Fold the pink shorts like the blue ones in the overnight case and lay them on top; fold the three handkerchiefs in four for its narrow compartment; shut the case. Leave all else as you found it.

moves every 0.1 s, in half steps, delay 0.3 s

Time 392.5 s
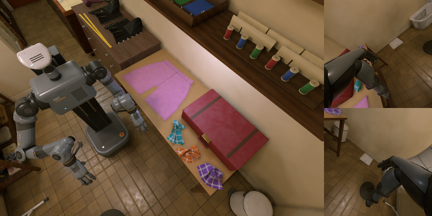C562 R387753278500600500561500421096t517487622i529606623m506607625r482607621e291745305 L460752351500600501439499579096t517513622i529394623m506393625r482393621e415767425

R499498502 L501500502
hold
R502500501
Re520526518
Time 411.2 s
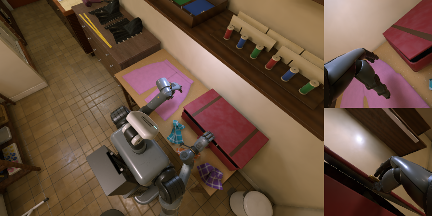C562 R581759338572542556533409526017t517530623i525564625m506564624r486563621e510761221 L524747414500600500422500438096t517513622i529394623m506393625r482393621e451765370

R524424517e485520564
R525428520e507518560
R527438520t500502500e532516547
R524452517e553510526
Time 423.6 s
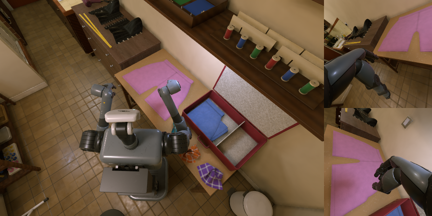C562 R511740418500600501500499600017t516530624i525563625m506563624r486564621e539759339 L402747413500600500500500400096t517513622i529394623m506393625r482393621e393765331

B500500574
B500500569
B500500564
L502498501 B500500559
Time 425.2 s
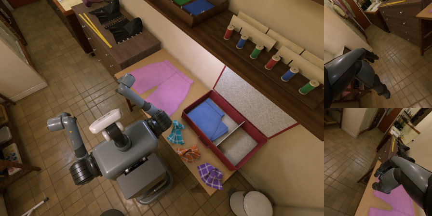C562 R430740421499600501443499582017t516530624i525563625m506563624r486564621e495759373 L343747356500600500557500418096t517513622i529394623m506393625r482393621e382765281

B543500500
B552500500
B558500500
B562500500
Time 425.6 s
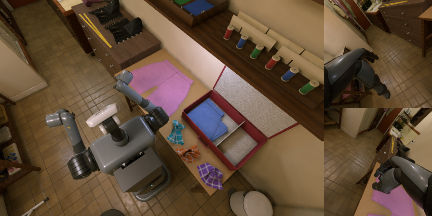C562 R424740430499600501443499582017t516530624i525563625m506563624r486564621e490760380 L337747364500600500557500418096t517513622i529394623m506393625r482393621e377765288

R500500500 B563500500
B563500500
B559500500
B553500500
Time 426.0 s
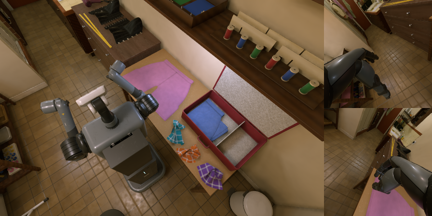C562 R409740451499600501443499582017t516530624i525563625m506563624r486564621e476760401 L322747386500600500557500418096t517513622i529394623m506393625r482393621e363765308

B545500500
B536500500
B525500500
B513500500
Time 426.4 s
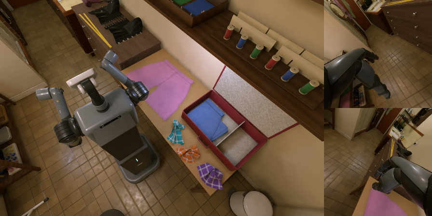C562 R395740472500600500443499582017t516530624i525563625m506563624r486564621e461760422 L308747407500600499557499418096t517513622i529394623m506393625r482393621e348765330

B504500497
B502500489
B505500477
L501502504 B509500464
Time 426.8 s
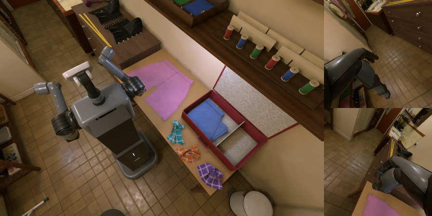C562 R389740480500600500443500582017t516530624i525563625m506563624r486564621e455760432 L302748415500600499557499418096t517513622i529394623m506393625r482393621e342765339

R500504508498502499500 B512500454
R503502505 L500502506 B514499445
B516499438
B518499433
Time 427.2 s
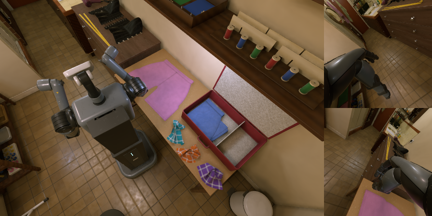C562 R399740484499600501450499587017t516530624i525563625m506563624r486564621e459760431 L307747426500600500550500413096t517513622i529394623m506393625r482393621e340765346

L502498501 B519499428
B520498423
B521498421
B521498423
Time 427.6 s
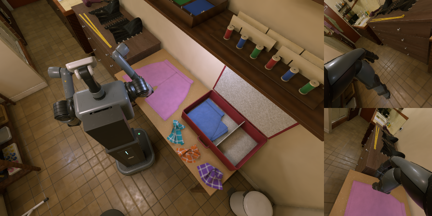C562 R422740493500600500468500595017t516530624i525563625m506563624r486564621e470759430 L321747453500600500533500405096t517513622i529394623m506393625r482393621e338765368

R502500499 L502500499 B520498426
L501500498 B518499430
B517499436
B515499442
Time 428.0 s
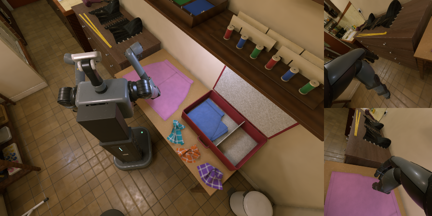C562 R453740497500600500492500600017t516530624i525563625m506563624r486564621e484759425 L345747483500600500509500400096t517513622i529394623m506393625r482393621e341765396

B513499449
B511499459
R498498499 L497498497 B509499470
B505499481
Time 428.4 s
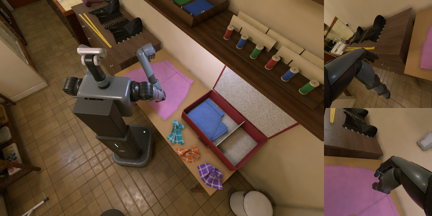C562 R478740495500600500511500599017t516530624i525563625m506563624r486564621e495760418 L370747502500600500490500401096t517513622i529394623m506393625r482393621e349765418

L496500499
R496498499 L497500497
hold
hold
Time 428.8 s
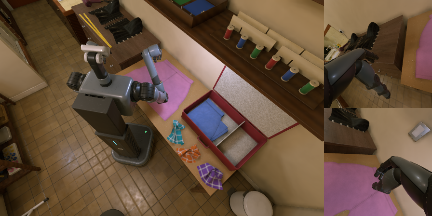C562 R488740493500600500519500598017t516530624i525563625m506563624r486564621e500759414 L381747509500600500482500402096t517513622i529394623m506393625r482393621e354765428

hold
R500502500
hold
hold
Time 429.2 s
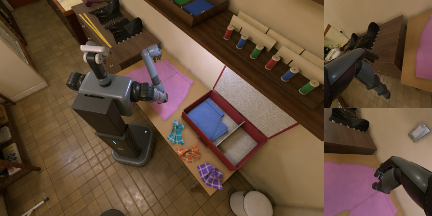C562 R487740493500600500519500598017t516530624i525563625m506563624r486564621e500759414 L380747508500600500482500402096t517513622i529394623m506393625r482393621e354765428

hold
hold
Ri500502501
Rt500492501i501511502m500495496r500497498
Rt500480502i502524503m500482479r501483487
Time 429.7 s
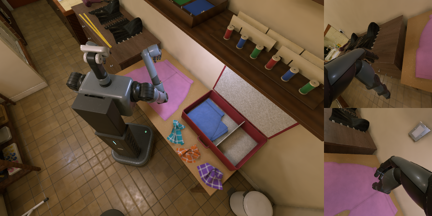C562 R487740493500600500519500598017t516530624i525563625m506563624r486564621e500759414 L380747508500600500482500402096t517513622i529394623m506393625r482393621e354765428

Rt500466500i503534500m500480462r501476468
Rt501466497i503527497m500488460r501482457
Ri502517496m500498474r500495466
Rt500489497m500501489r499501480
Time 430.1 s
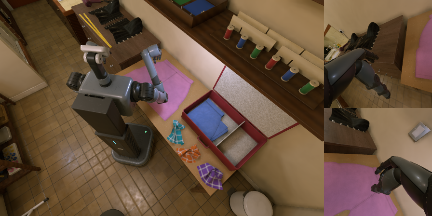C562 R487740493500600500519500598033t516517626i527582628m506550610r487552612e500759414 L380747508500600500482500402096t517513622i529394623m506393625r482393621e354765428

Rm500501496r500500491
Rr500500495
Rr500500498
Lm500512501r501507501
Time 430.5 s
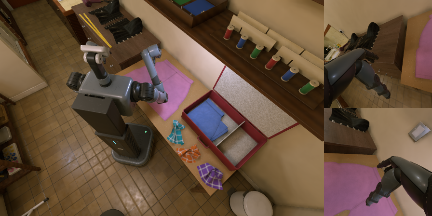C562 R488740493500600500519500598069t517488622i529604624m506543576r487540570e500759414 L380747508500600500482500402096t517513622i529394623m506393625r482393621e354765428

Lm500543489r503532498
Li500501500m500558465r505561475
Lm500543456r504556450
Lm500519467r502530454
hold
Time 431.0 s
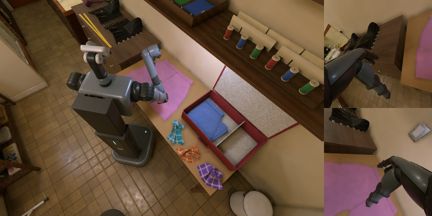C562 R488740493500600500519500598071t517487622i529605624m506544575r487540567e500759414 L380747508500600500482500402094t517513622i529394623m506411624r483405622e354765428

Lm500502493r500501493
Lm500501495r500500495
R505510512500504500500t500505501i500495501 L506508500499504498500t500495501i499510501
R512532537500514500500t500510502i499490501 L521528498497512495500t500490502i499515502r500499497
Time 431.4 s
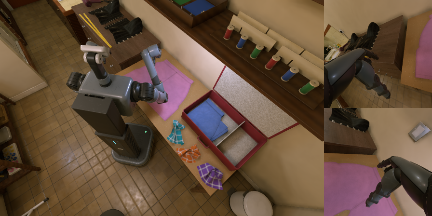C562 R488740493500600500519500598071t517487622i529605624m506544575r487540567e500759414 L380747508500600500482500402071t517513622i529395624m506455580r487460572e354765428

R519548556500520500500t500511502i499489501 L534542497496518493500t500489501i499515501
R521554562500522500500t500512500i499488500 L536546498496520493500t500488500i499513500
R521554562500522500500t500511500i499488500 L536546498496518493500t500488500i500504500e494506477
R521554562502522501500t500510500i500496500 L537546496496518493500t500494500i500504500e476500481
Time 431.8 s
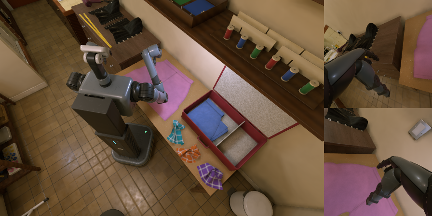C562 R489743497500600500524500597063t517492623i528599625m506544575r487540567e499759414 L382750508502600499478499403061t517508623i528404625m506456575r487460567e355765426

R521552562502524501500t500505500i500496500 L535546496496520491500i500501500e480500484
R521554562502524501500t500503500i500497500 L535548496496520491500t500493500i499508499m500500499r500500499
R521554562502522499500t500512499i499486499m500500498r500500498 L536546498496520491500t500499500i500501500m500499500r500501500
R521554562501522498500t500499500i500499500m500500499r500500501 L538546499494520492500t500497500i500503500m500499500r500501500
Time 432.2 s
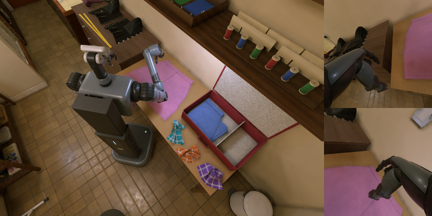C562 R494755510500600500539500592042t517506624i527586625m506544575r487540567e498759416 L391760508506600495464498407042t517494624i527415625m506456575r487460567e353766422

R521552562500524500500t500498500m500500501r500500501 L536546498494518492500i500497500m500500501r500500501
R521552562502524501500m500500501r500500501 L534544497496518491500t500499500i500498500r500499500
R519554562502522499500 L534544497496518491500
R521554562502522499500 L536544498496518493500
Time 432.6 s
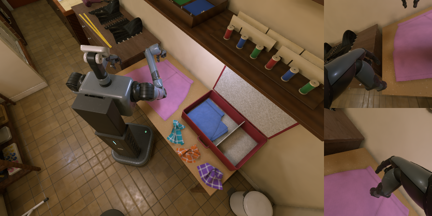C562 R498767524500600499555501584030t517514623i526577625m506544574r487540566e496756422 L399770507511599490449497414038t517491624i527419625m506456575r487460567e353767419

R519552562502522501500e492460548 L536544498496520493500
R519552564502522501500e497448553 L536546498496520491500
R518542551502518499500 L528536498498514493500
R512520524502510499500 L513518498499506496500
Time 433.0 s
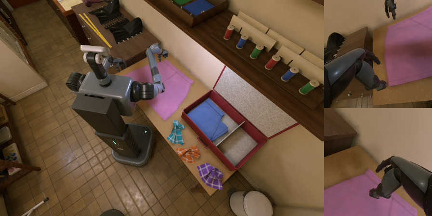C562 R503779537500600499568501573038t517509624i527583625m506544575r487540567e492750432 L407780507516598485437498422037t517490624i527417625m506456575r487460567e354768419

L502504499501502498500
hold
L501498498
R499500502
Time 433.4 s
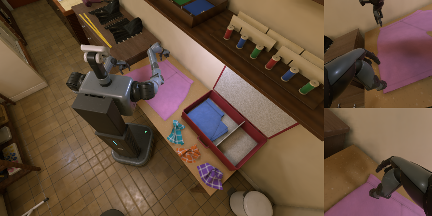C562 R507788547500600499577501564038t517509624i527583625m506544575r487540567e491741441 L413788507518597482429500430037t517490624i527417625m506456575r487460567e356768420

R499502502 L500502500
R495512496 L499512502
R493524490 L501524502
R491532487 L503530503
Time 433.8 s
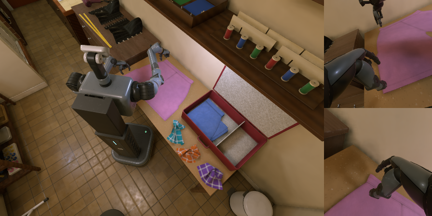C562 R507787547500600500577500564038t517509624i527583625m506544575r487540567e491741441 L413787507518597482429500430037t517490624i527417625m506456575r487460567e356768419

R491534487e506512487 L503532503499500502500
R494532492e513504491 L501532502
R499530498e507500498 L500530500
R500520500 L500518500
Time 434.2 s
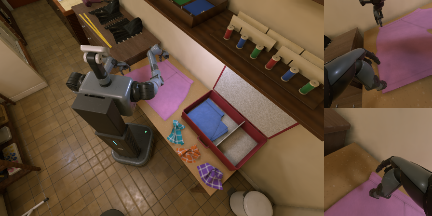C562 R505792546500600500577500564038t517509624i527583625m506544575r487540567e490744439 L414792507518597482429500430037t517490624i527417625m506456575r487460567e356768419

hold
hold
Lt499500500
hold
